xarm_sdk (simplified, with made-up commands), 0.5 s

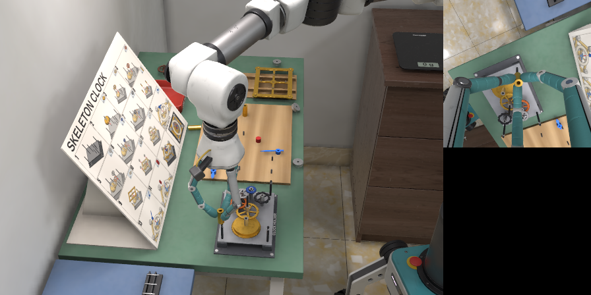R 665 134 101, 1 0 -100, 38 -93 1, 7, tips 0 -9 199, 10 6 200, -8 5 199. Base. Camera 770 931 946, -10 -76 -65, -99 15 -2
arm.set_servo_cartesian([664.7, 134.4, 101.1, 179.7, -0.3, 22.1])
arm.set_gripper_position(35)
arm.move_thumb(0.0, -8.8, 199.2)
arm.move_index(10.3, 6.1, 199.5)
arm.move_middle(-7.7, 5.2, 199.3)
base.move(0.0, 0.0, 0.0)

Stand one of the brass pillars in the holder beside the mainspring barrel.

arm.set_servo_cartesian([662.8, 134.9, 91.1, 178.1, -0.9, 22.1])
arm.set_gripper_position(0)
arm.move_thumb(0.0, -0.6, 196.6)
arm.move_index(-3.5, -1.3, 194.4)
arm.move_middle(4.3, -0.5, 195.0)
base.move(0.0, 0.1, 0.0)
